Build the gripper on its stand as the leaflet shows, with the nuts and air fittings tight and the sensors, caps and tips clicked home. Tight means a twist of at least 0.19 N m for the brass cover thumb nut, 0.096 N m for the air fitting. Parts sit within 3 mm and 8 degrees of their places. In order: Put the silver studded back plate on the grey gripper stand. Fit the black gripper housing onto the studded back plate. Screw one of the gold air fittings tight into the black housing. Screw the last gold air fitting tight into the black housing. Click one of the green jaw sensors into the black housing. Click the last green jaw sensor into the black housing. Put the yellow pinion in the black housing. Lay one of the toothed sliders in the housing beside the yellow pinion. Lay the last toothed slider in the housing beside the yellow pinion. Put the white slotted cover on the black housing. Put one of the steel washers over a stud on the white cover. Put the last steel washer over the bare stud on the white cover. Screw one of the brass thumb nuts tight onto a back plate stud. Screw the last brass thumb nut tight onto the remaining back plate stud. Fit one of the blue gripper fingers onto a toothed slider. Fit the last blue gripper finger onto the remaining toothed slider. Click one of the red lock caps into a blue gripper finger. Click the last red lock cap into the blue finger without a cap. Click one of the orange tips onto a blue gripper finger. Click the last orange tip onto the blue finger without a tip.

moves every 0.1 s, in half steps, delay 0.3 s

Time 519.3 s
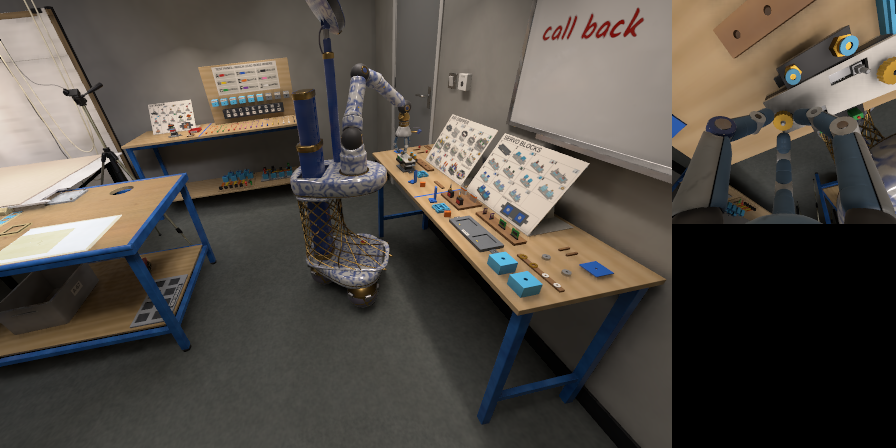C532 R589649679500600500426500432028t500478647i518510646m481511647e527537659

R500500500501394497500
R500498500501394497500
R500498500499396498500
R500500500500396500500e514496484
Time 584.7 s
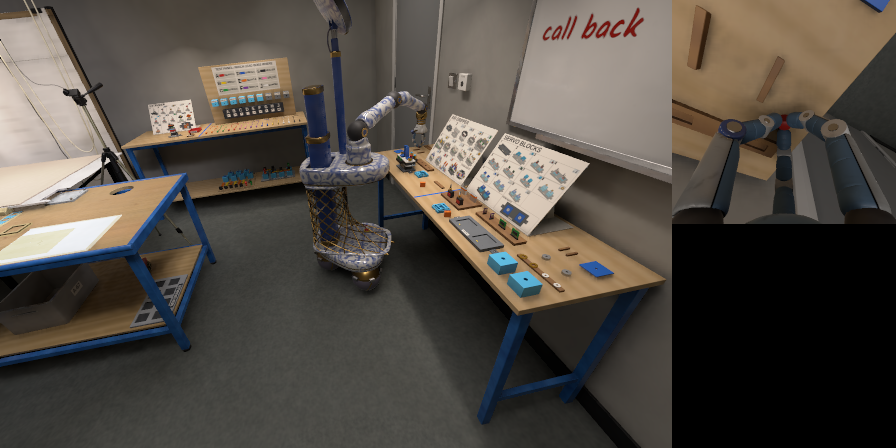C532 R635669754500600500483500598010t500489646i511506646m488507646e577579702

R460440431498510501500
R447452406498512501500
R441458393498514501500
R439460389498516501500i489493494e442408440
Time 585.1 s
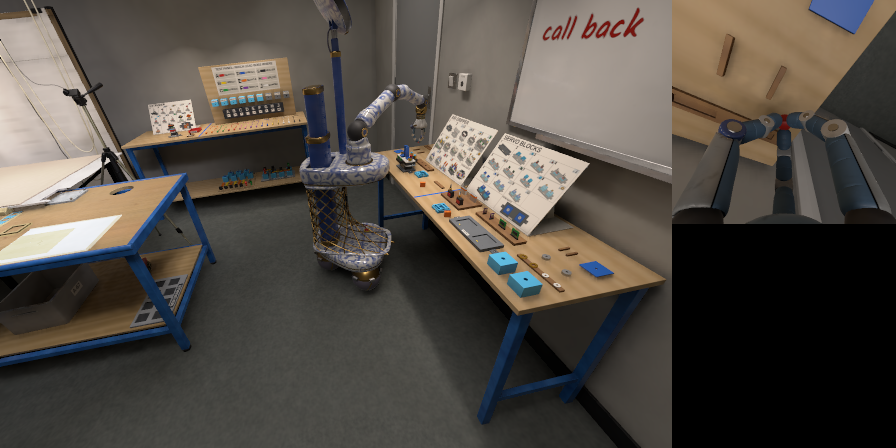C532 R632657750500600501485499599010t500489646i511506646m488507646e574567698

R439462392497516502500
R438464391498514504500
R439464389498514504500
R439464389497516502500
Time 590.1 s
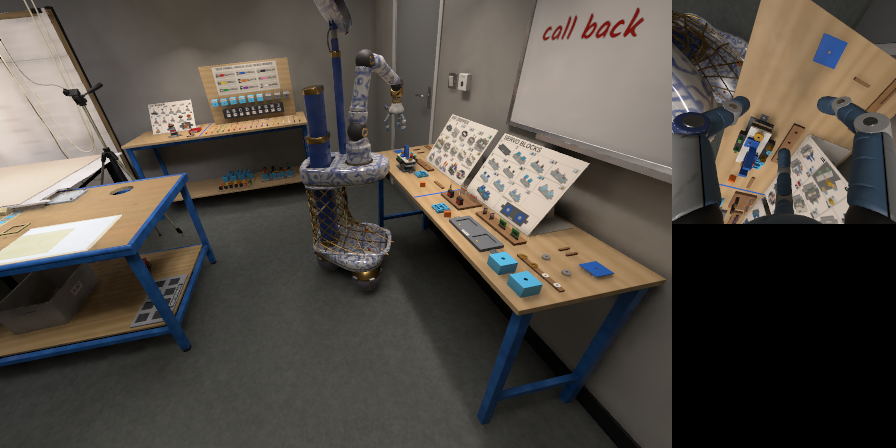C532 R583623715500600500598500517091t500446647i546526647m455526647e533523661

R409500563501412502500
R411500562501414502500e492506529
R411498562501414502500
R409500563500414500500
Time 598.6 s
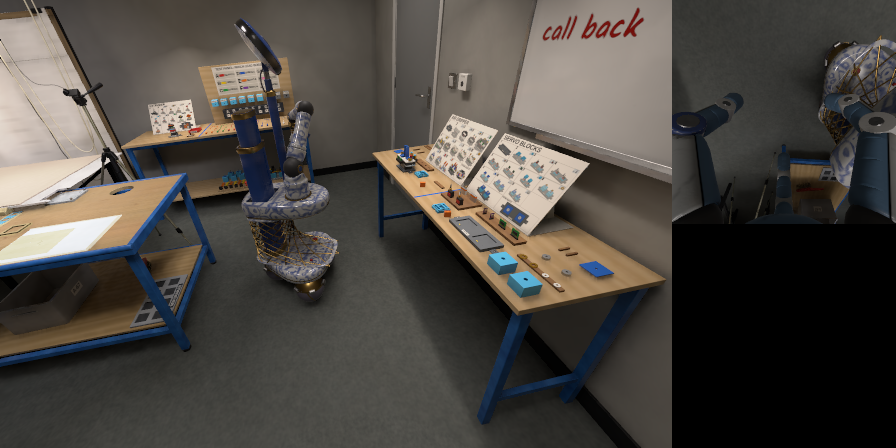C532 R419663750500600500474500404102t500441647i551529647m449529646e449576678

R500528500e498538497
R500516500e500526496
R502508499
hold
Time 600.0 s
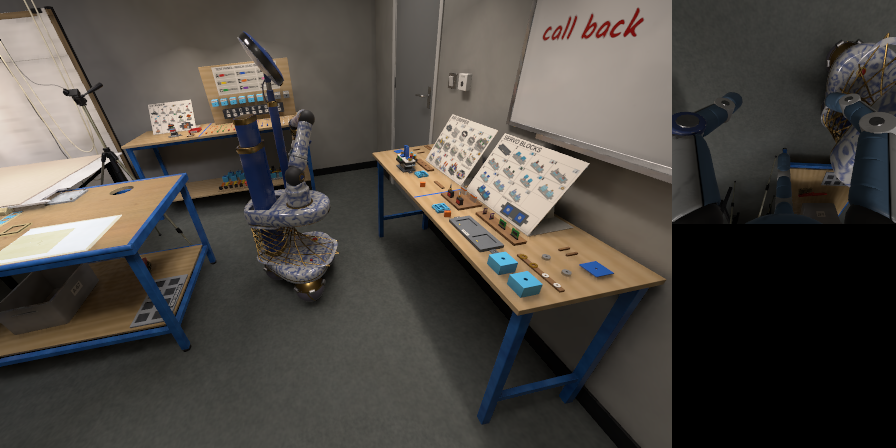C532 R421674749500600500471500404107t500438647i553530647m447530647e449588676

R616514445500576500500t500497500
R623516444500578500500t500499500
R622514442498578501500
R619514441498578501500
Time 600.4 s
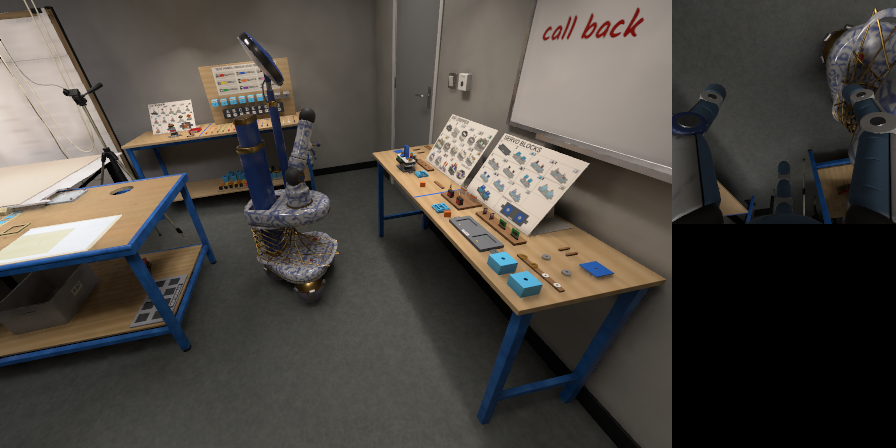C532 R439676741500600500436500423142t500422647i568539647m432540647e452583666

R616516436499578498500
R610518428499580498500
R603520420499582498500
R594522409499584498500
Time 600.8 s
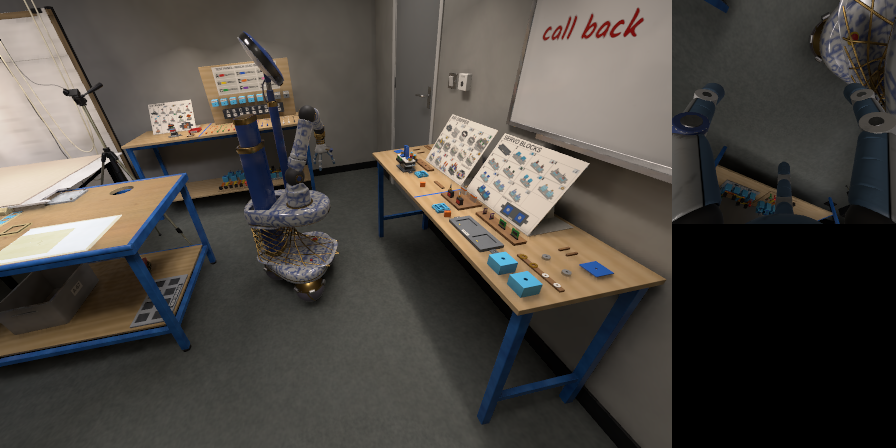C532 R465679727499600501403499474142t500420647i569540647m431540647e454579655

R586524400500584500500
R575524393500582500500
R567524388497582499500
R565524385497582499500
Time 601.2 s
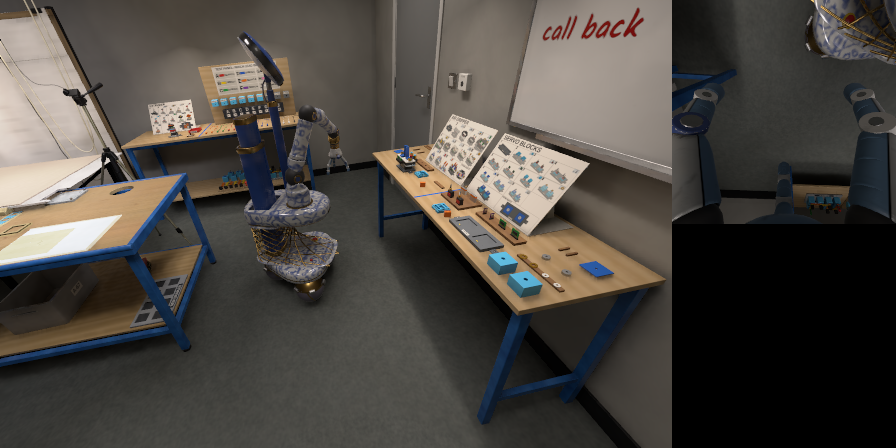C532 R488684709500600501407500536142t500421647i569540647m431540647e455577647

R564526386498582501500
R561526385500582500500
R557526383499582498500
R550526378497584499500
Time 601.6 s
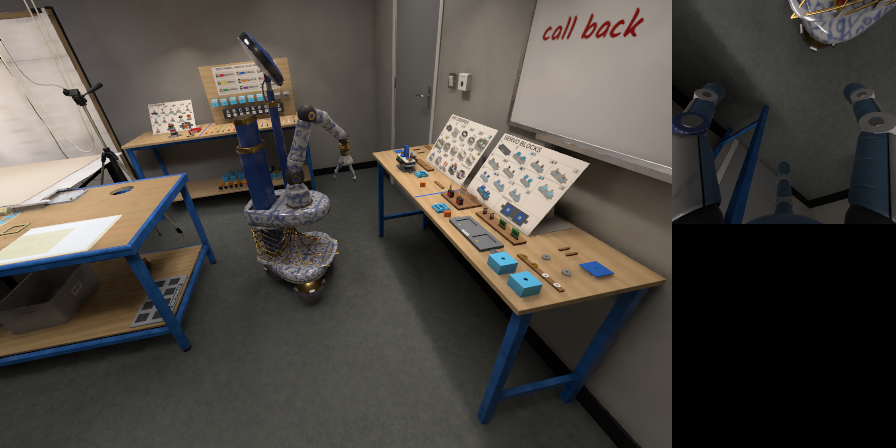C532 R503689684500600501447499585142t500421647i569540647m431540647e455576641

R539530375498586501500
R525532372499588498500e516506483
R512532371499588498500
R500532371498586501500
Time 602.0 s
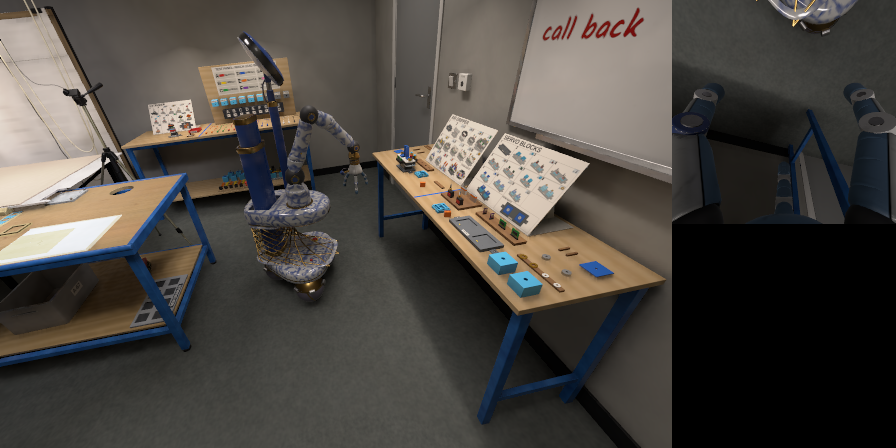C532 R515695657500600501509499600142t500421647i569540647m431540647e459577635

R492534371498586501500
R485534373497584499500
R484532371497584499500
R483534372500586500500
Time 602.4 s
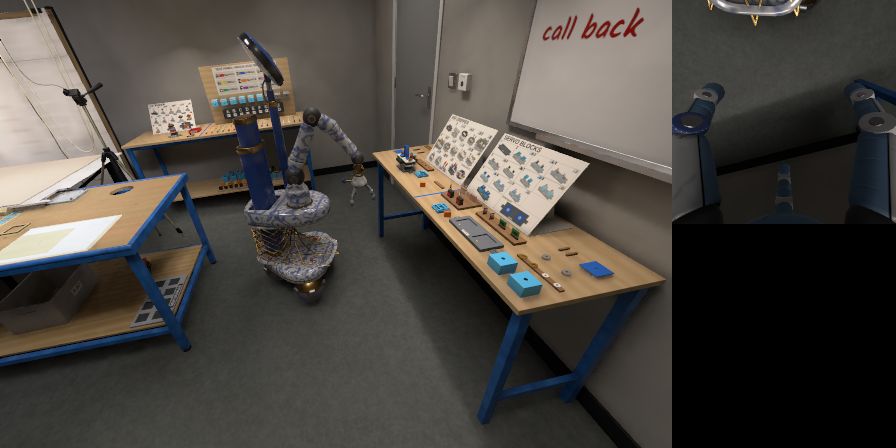C532 R517702629500600501569500572142t500421647i569540647m431540647e463578630

R480534372500586500500
R474536373497586499500
R467540377497588499500
R457544381500590500500
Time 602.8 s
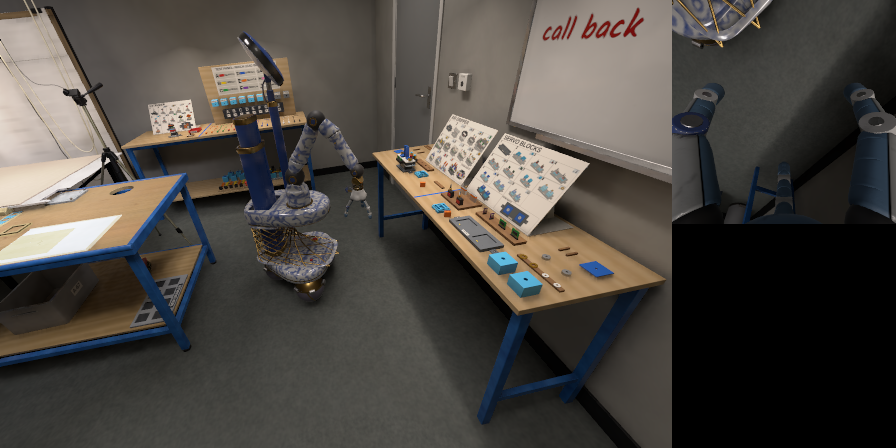C532 R513710601500600501599500514142t500421647i569540647m431540647e468582621

R450544385500592500500
R440546391500592500500
R433550395499590498500
R428552398497590499500e513548433
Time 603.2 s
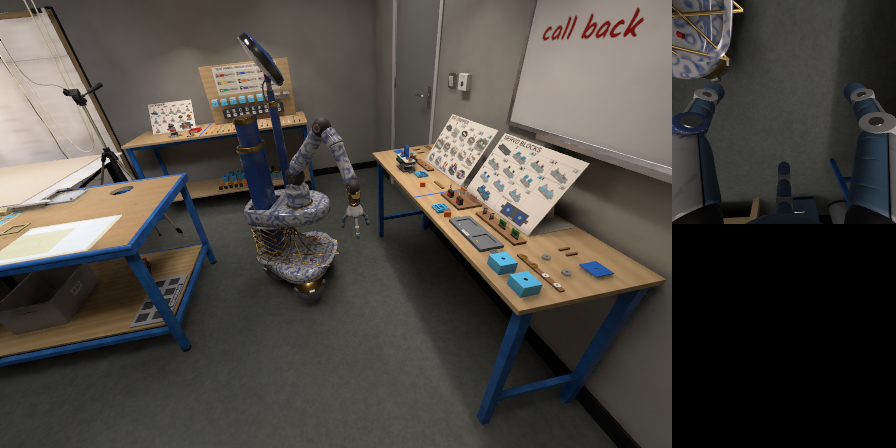C532 R505719573500600501586501448142t500421647i569540647m431540647e475588609

R425552401498592501500
R426552402500592500500
R424554406503590501500
R420558411506592501500
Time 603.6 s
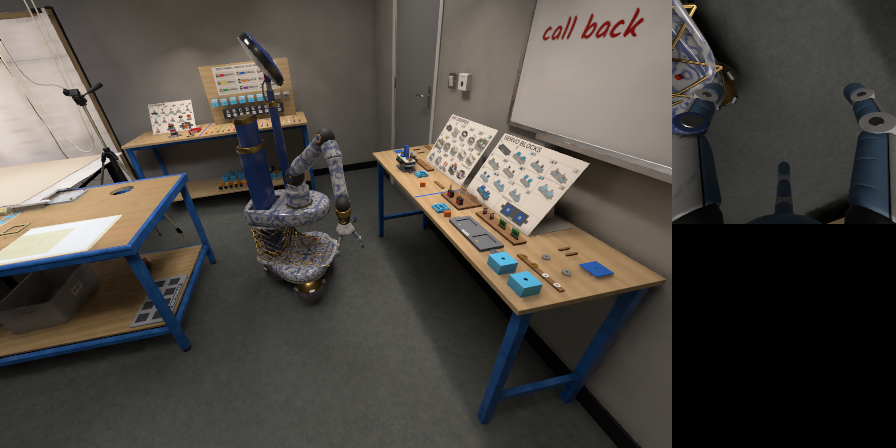C532 R490730550500600500531500405142t500421647i569540647m431540647e478598593

R417564417508592505500
R413572427510592508500
R411576435513592510500
R409578443517590516500
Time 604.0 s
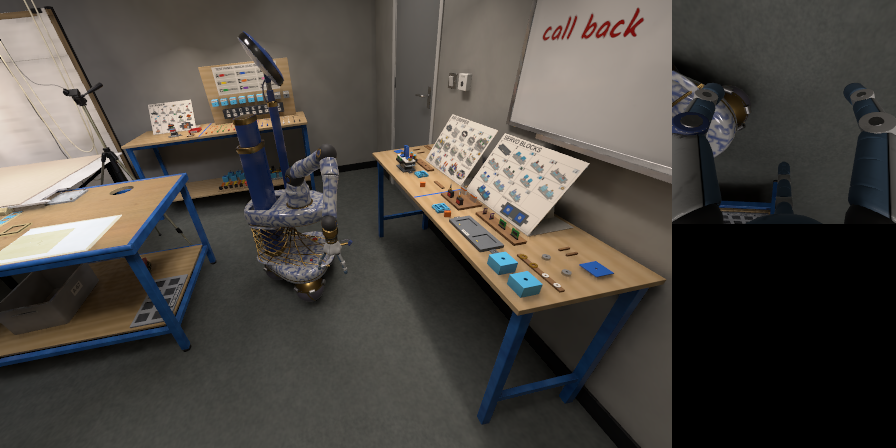C532 R472742530499600503461503408142t500421647i569540647m431540647e478613576

R408580453519586519500
R418574461517576520500
R431564467514564519500
R450546476509546515500
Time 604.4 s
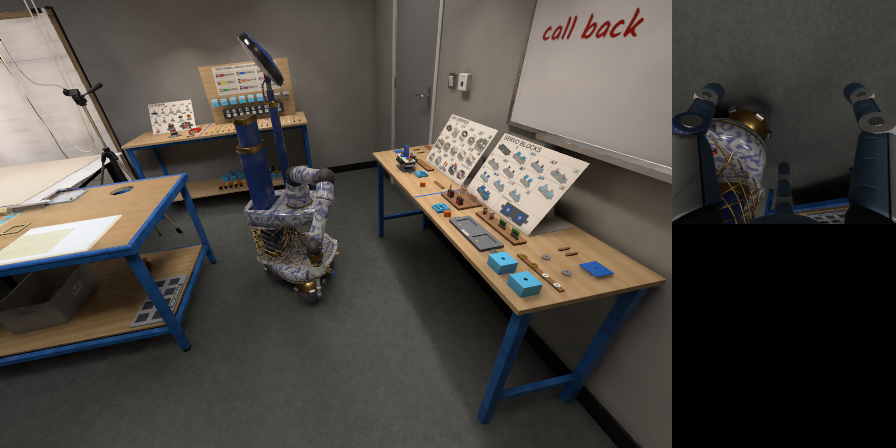C532 R451759516496599516410503456142t500421647i569540647m431540647e474638561

R468528487504528510500
R487512494500512504500
hold
hold
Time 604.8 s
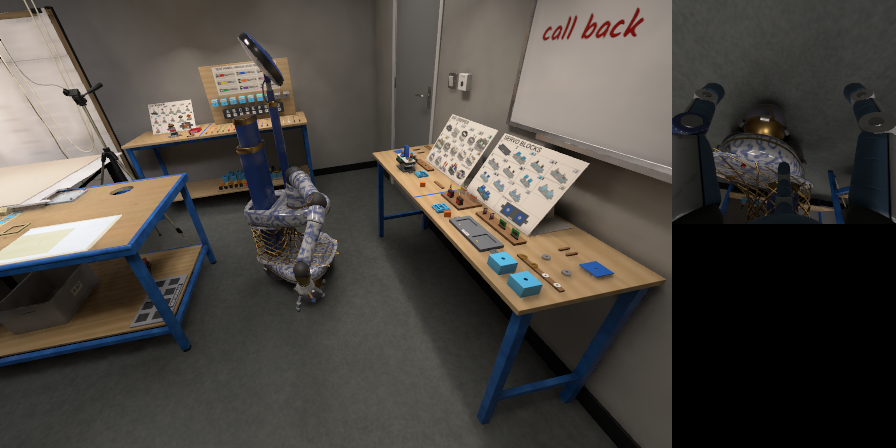C532 R436772510493595530400492504142t500421647i569540647m431540647e461662552

hold
R500500500
hold
hold
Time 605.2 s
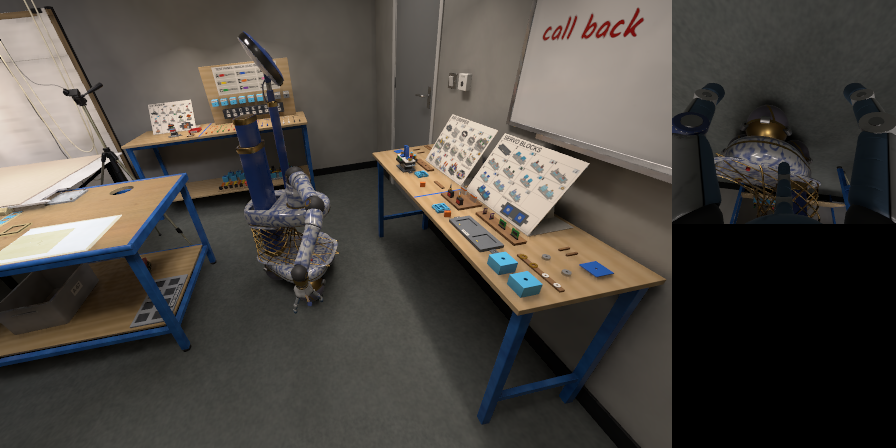C532 R434774509493595530401490510142t500421647i569540647m431540647e459664551

hold
R501484509498502501500
R503468520497506499500
R505450532494508499500e541436517
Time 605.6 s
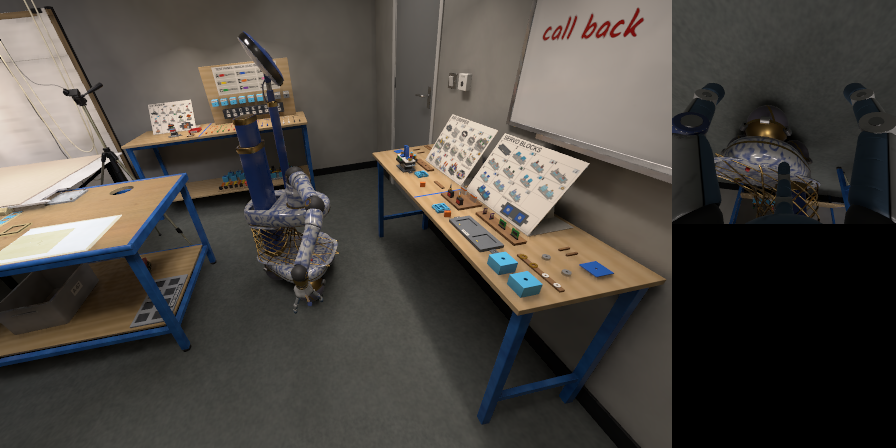C532 R434774509493595530401490509142t500421647i569540647m431540647e459664551

R507436542493510500500
R507430554491512501500
R507436561493514500500
R508446563494514501500
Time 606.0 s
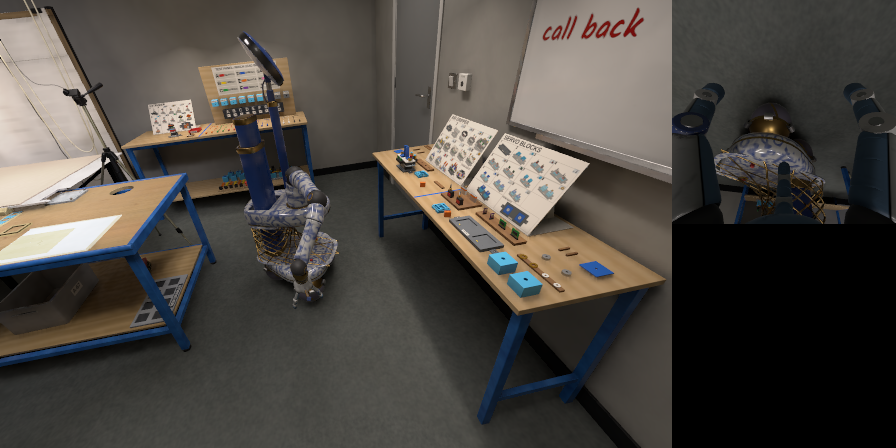C532 R435768513495596528401491513142t500421647i569540647m431540647e464655553

R508458563497512502500
R506466564497510502500
R505474562496510500500
R506480564496508500500
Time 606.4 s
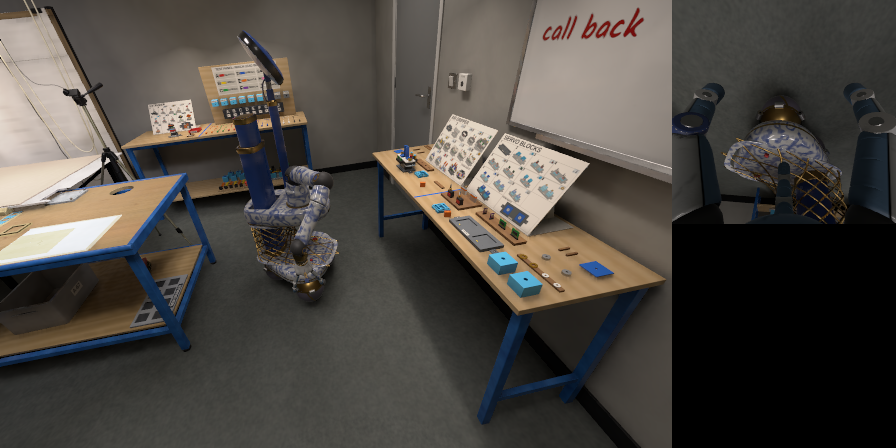C532 R437754525497598521403492524142t500421647i569540647m431540647e473636561

R505486565498508501500e515468533
R506490567498508501500
R505492565498508501500
R505492553498508501500
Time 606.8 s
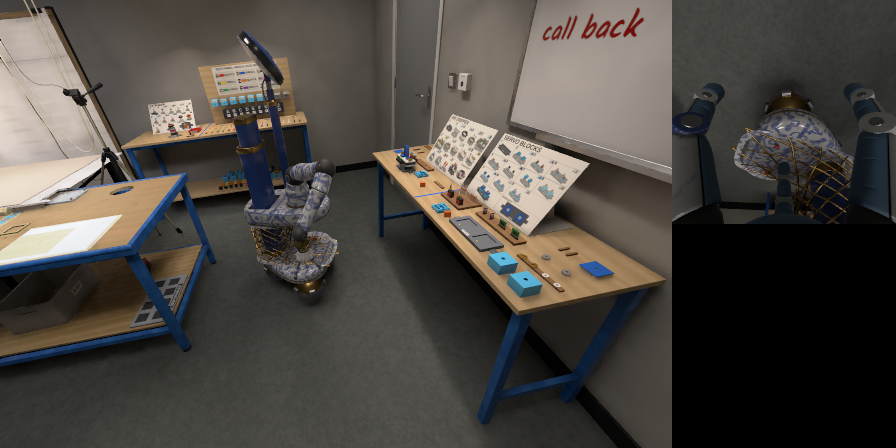C532 R438748539498599516405493531142t500421647i569540647m431540647e476623568

R502496538498506501500
R501498521
hold
hold
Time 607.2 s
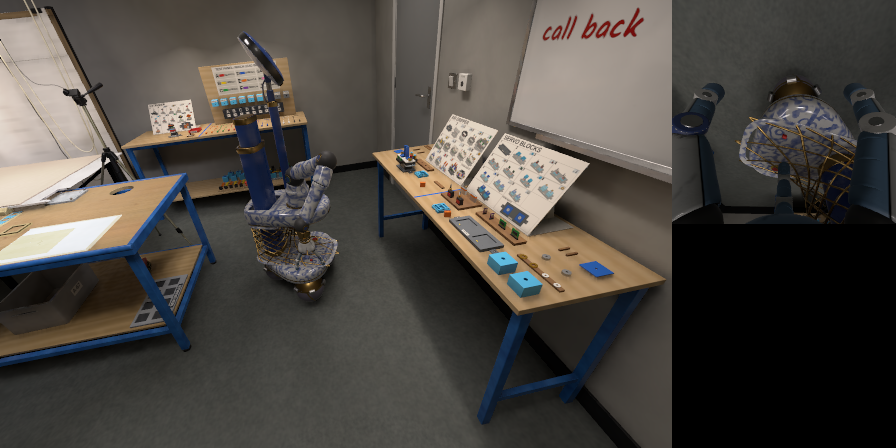C532 R440746553498599514407493537142t500421647i569540647m431540647e478617574

R500500500
hold
hold
hold
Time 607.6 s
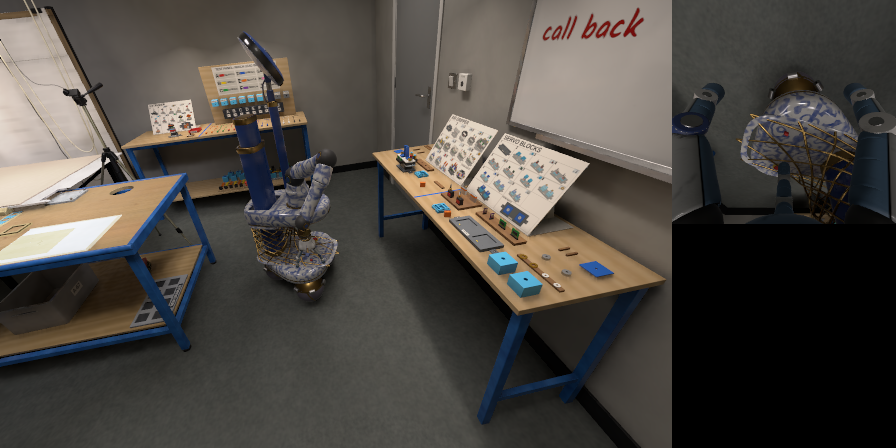C532 R440745555498599514408493538142t500421647i569540647m431540647e478616575

hold
R499500506t500505500i496498500m505497500
R497502511500502500500t500511500i491495500m509494500
R497504514500504500500t500511500i491495500m510494500
R497504514t500508499i491495499m509495499
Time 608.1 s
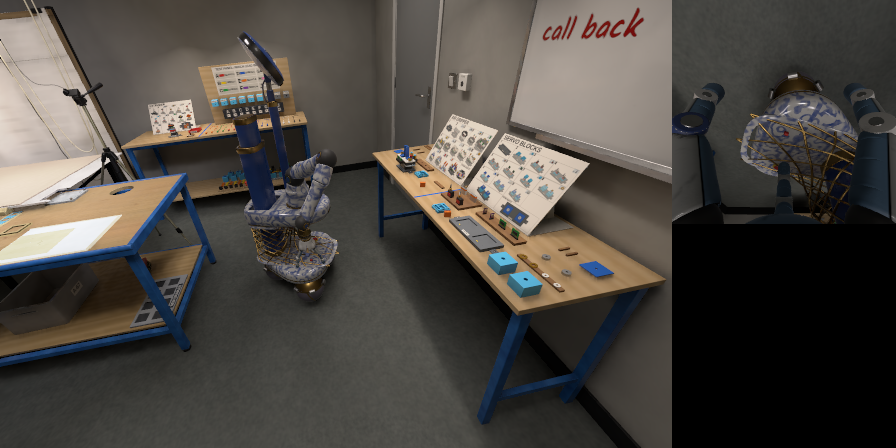C532 R440745556498599514408493538142t500421647i569540647m431540647e478616575

R497504514502502499500t500506499i491495499m510495499
R497504514502502499500t500505500i491495500m510495500
R497504511501504502500t500505500i490494500m511494500
R498502513t500507500i489494500m511493500
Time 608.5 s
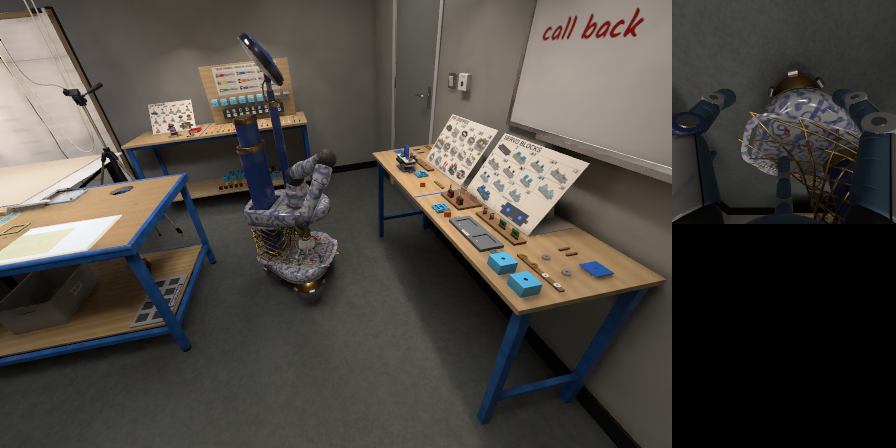C532 R439746559499599514409493540116t500434647i557533647m444532647e478615574

R497504514502502499500t500508500i490494500m510494500
R497504514502502499500t500508500i490494500m510494500
R497504514t500508500i490494500m510494500
R497502514500502500500t500508500i490494500m510494500
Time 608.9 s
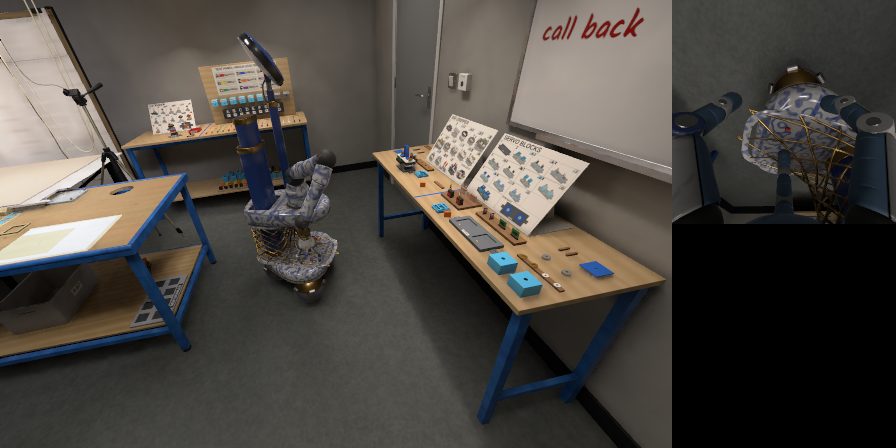C532 R439747562499599515409492542091t500441647i545526647m457525646e478616574

R496504512500504500500t500509500i490494500m510494500
R496504512502504499500t500512500i490494500m510494500
R497504514t500512500i489494500m510494500
R497504514500502500500t500512500i490494500m504498500
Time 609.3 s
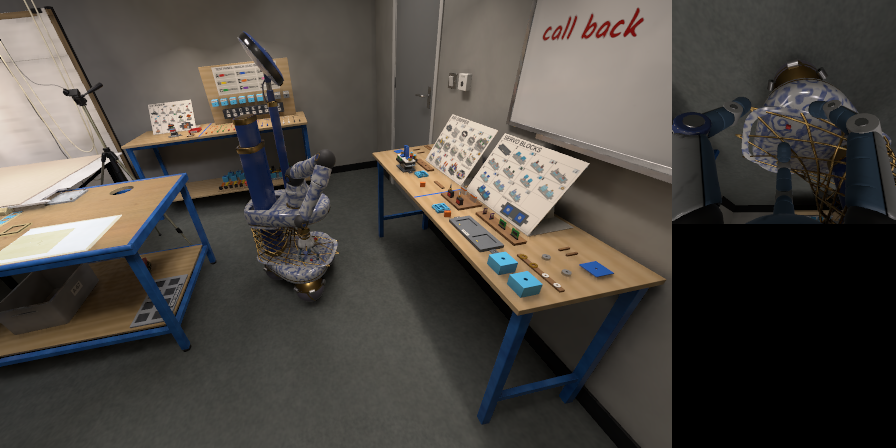C532 R438748565499599515410493543067t500451647i533519647m468518647e477616573

R497504514501504502500t500512500i495497500m504498500
R497504514t500512500i497498500m503498500
R498504513502502499500t500502499i496498499m504498499
R498504513502502499500t500504498i492495497m509495497
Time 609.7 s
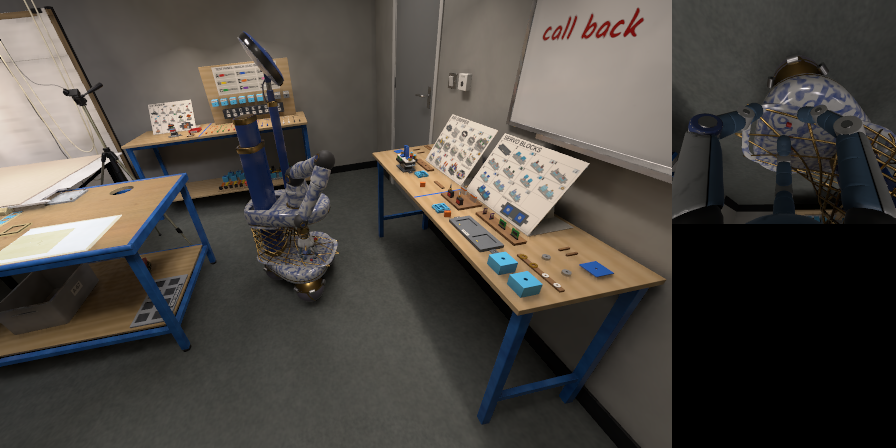C532 R437749568500599516411492545041t500466647i521512647m477513647e476616572

R497504514500502500500t500504500i499500500m501500500
R497506514500504500500t500505500i497498499m503498499
R497506514t500507498i494496497m506496497
R495506515501504502500t500499500i502501501m498501501
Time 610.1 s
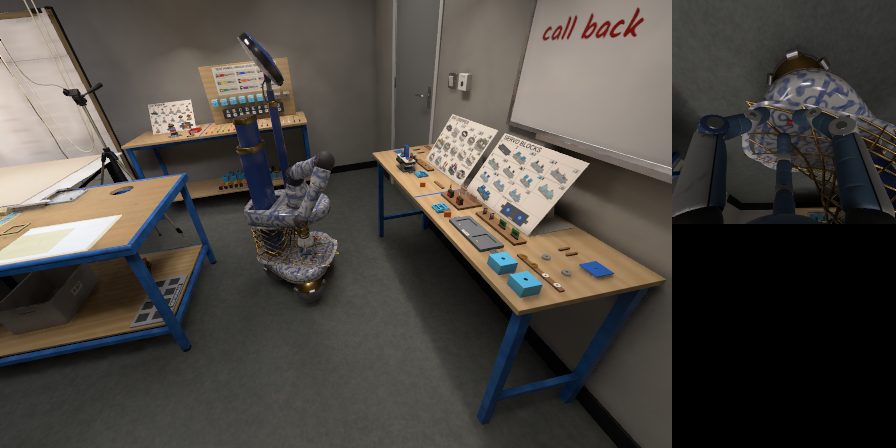C532 R437750570500599517412492547026t500474646i516509645m484510645e476617572

R494510520t500499501i505503502
R494514525502504499500
R495516526502504499500
R495516526502504499500
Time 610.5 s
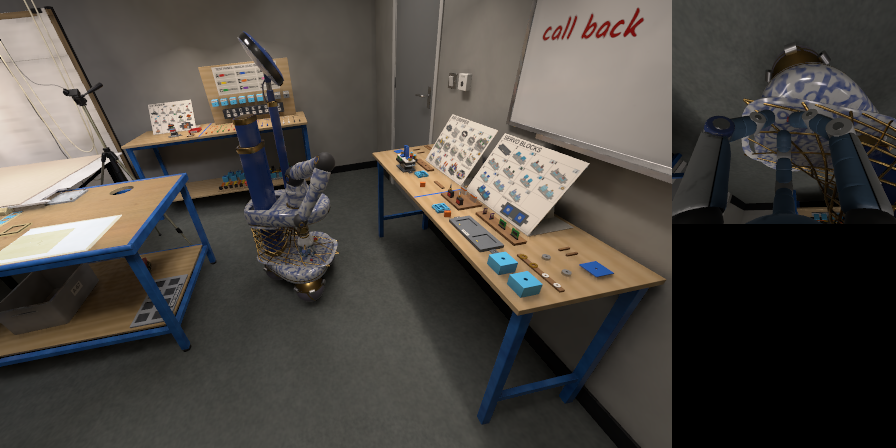C532 R436751574500598517413491549021t500479645i515508645m485509645e476618571

R494516525500504500500
R494516525500506500500
R495516526
R495518526502504499500
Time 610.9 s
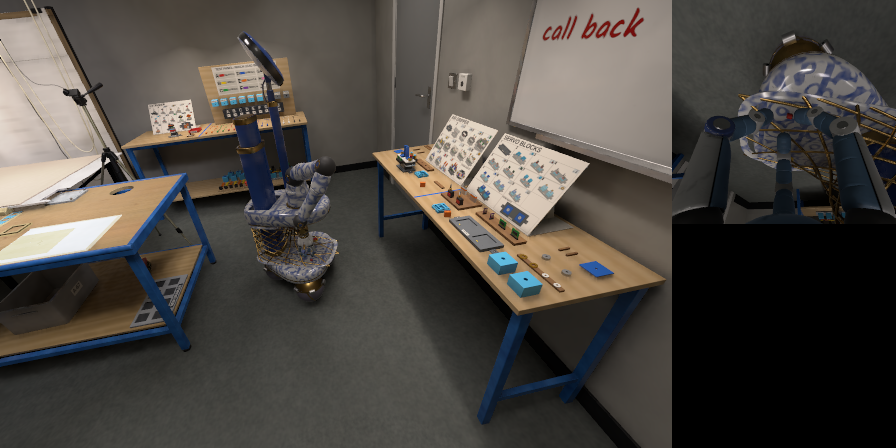C532 R435755580501598518415491552028t500478646i519511647m481511646e476622569

R494518525503504501500
R494516525501506502500
R495516526500506500500
R495516526
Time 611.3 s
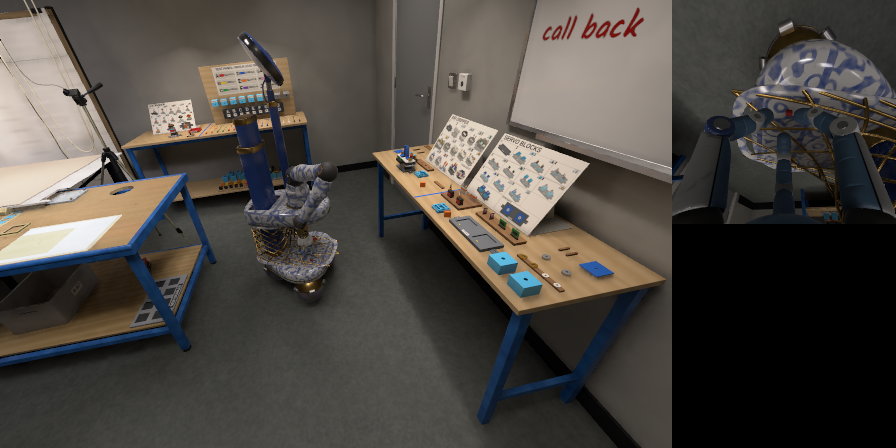C532 R434759586502598519417491555028t500478646i519511647m481511646e478629567

R494518525502504499500
R494518525
R495516526500504500500
R495516526500504500500
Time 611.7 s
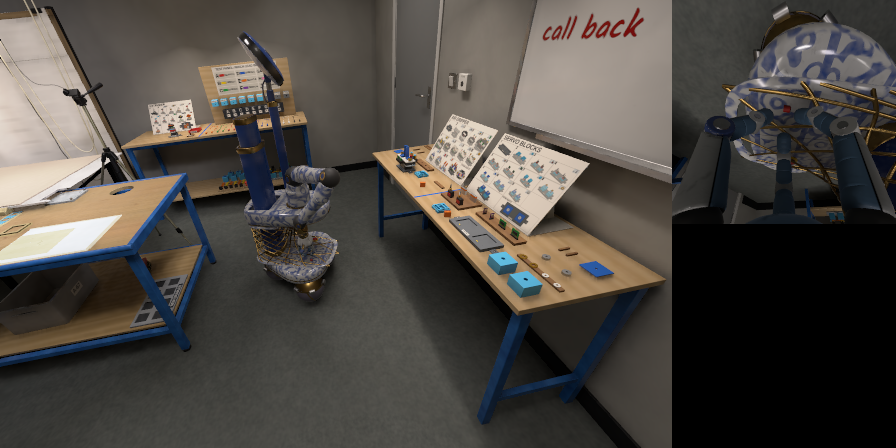C532 R433763591502598520419490557028t500478646i519511647m481511646e480636566

R493516523501504502500
R495512519500504500500
R498506513
hold
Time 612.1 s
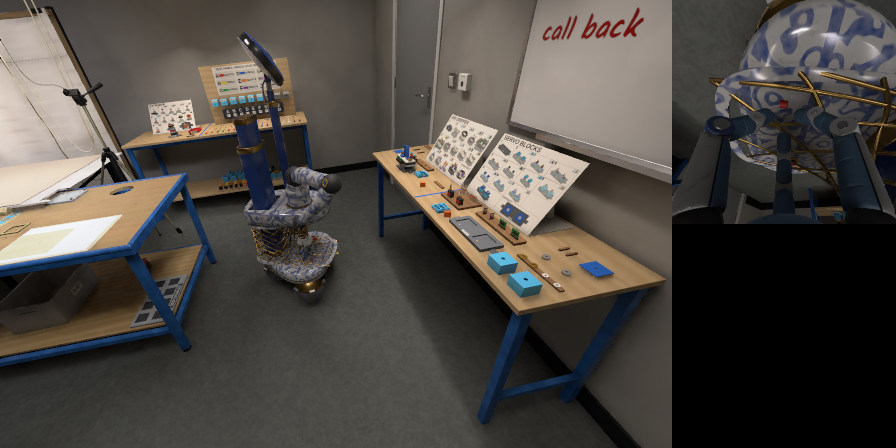C532 R432766597503598520421490560028t500478646i519511647m481511646e482644566

R500500500
hold
hold
hold
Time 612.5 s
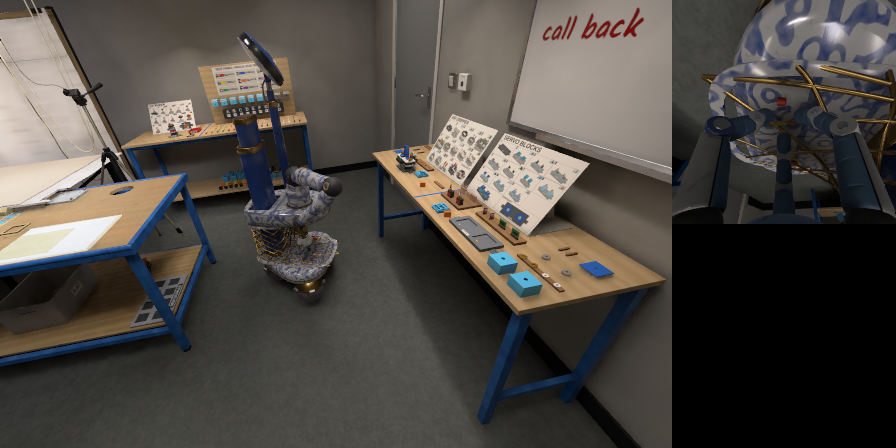C532 R431768599503598520422490561028t500478646i519511647m481511646e482647566

hold
R501506502506502499500
R502514503511504498500
R503518505511504498500
R502520508512504497500
R502520508514506496500
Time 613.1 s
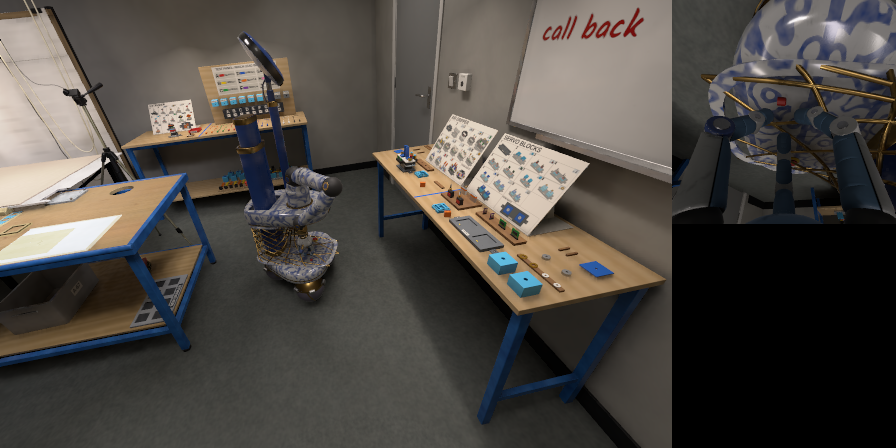C532 R431768599504598522422489561028t500478646i519511647m481511646e481648565

R501520506513506499500
R503520505513504499500
R504520507512504497500
R501518506511504498500
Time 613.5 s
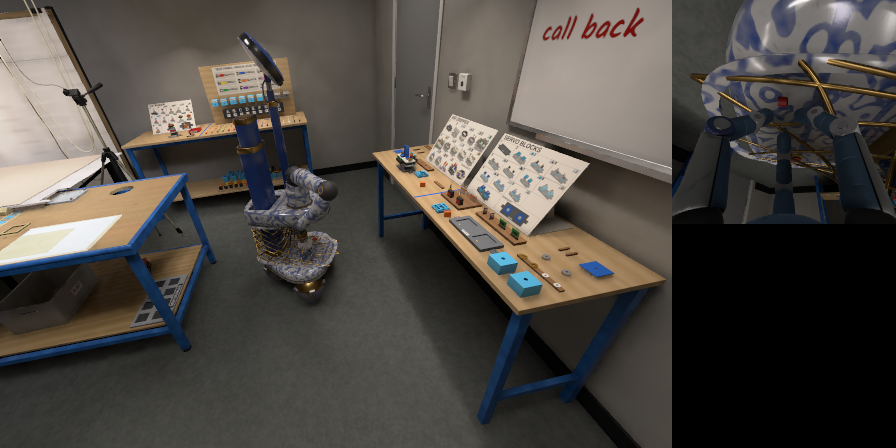C532 R432773601507595531424485563028t500478646i519511647m481511646e476650560

R500514504509502499500
R501508502506502499500
hold
hold
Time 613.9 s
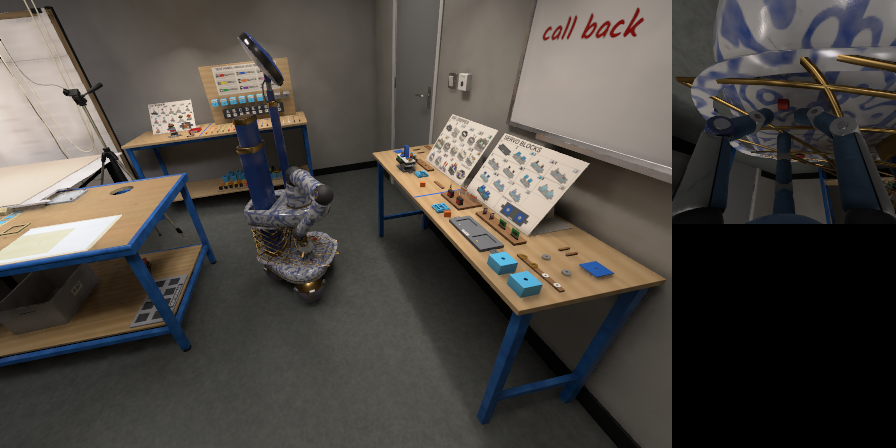C532 R433777603509592539426480564028t500478646i519511647m481511646e471654557

hold
hold
hold
hold
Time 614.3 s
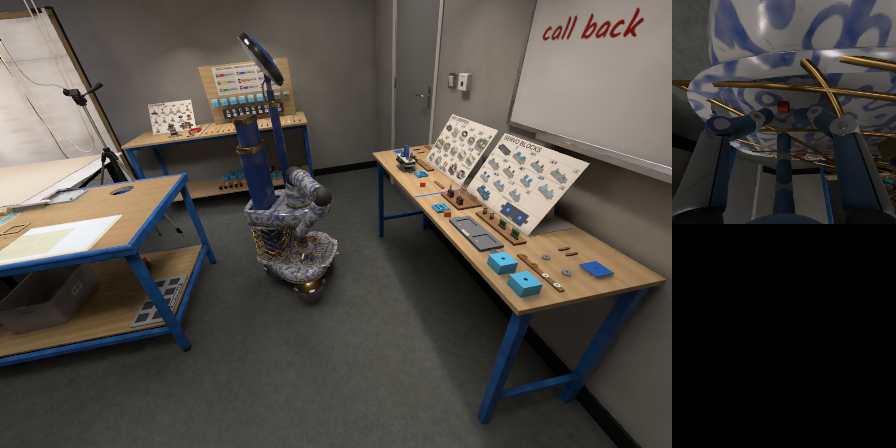C532 R433778603510591541426479564028t500478646i519511647m481511646e469654556

R502502503496498500500t500501499i498499499m502499499
R501506506490498504500t500505498i493496497m506497497
R501510506488498503500t500501500i498499500m501499500
R501510506488498503500t500504499i495497498m505497498
R500508504491498501500t500507498i491495496m508495497e516514511
